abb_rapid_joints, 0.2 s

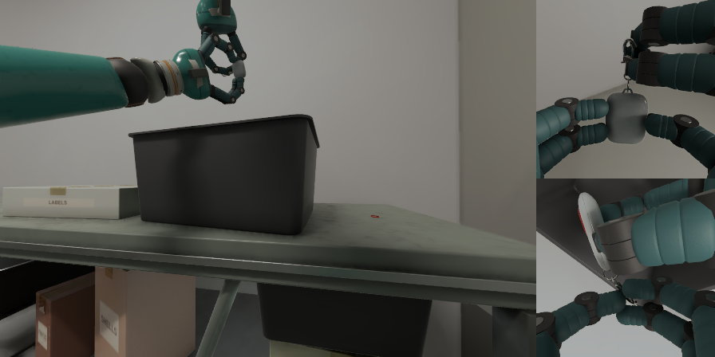R joints 145 3 83 53 77 104 66, 595 -281 371, 33 -36 -87, 26 92 -29, 0, tips 0 -9 131, 12 5 130, -12 -1 129. L joints 100 2 -22 53 -45 39 -91, 542 -286 361, -6 -90 42, -25 43 87, 29, tips 0 24 130, 12 -22 131, -12 -22 131. Torso joints 428. Camera 170 -59 101, 76 -65 1, -65 -76 0
T_ROB_R: MoveAbsJ [145.1,3.0,82.6,53.2,77.0,103.8,66.3], vmax, fine, tool0;
T_ROB_R: g_MoveTo 0.0;
T_ROB_R: Set_thumb [0.0,-8.6,130.6];
T_ROB_R: Set_index [11.5,5.5,130.3];
T_ROB_R: Set_middle [-11.5,-0.6,128.7];
T_ROB_L: MoveAbsJ [99.7,1.9,-22.0,53.4,-45.5,39.4,-90.7], vmax, fine, tool0;
T_ROB_L: g_MoveTo 29.0;
T_ROB_L: Set_thumb [0.0,24.2,129.5];
T_ROB_L: Set_index [11.5,-21.8,131.4];
T_ROB_L: Set_middle [-11.5,-22.0,131.3];
Set_torso [428.2];

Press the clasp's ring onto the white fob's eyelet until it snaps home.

T_ROB_R: MoveAbsJ [145.2,2.8,82.5,53.7,76.9,103.8,65.9], vmax, fine, tool0;
T_ROB_R: g_MoveTo 0.3;
T_ROB_R: Set_thumb [0.0,5.2,120.0];
T_ROB_R: Set_index [11.5,-7.0,124.0];
T_ROB_R: Set_middle [-11.5,-6.5,124.3];
T_ROB_L: MoveAbsJ [99.7,1.9,-22.0,53.3,-45.5,39.4,-90.7], vmax, fine, tool0;
T_ROB_L: g_MoveTo 14.0;
T_ROB_L: Set_thumb [0.0,13.3,123.9];
T_ROB_L: Set_index [11.5,-12.7,127.3];
T_ROB_L: Set_middle [-11.5,-11.7,126.4];
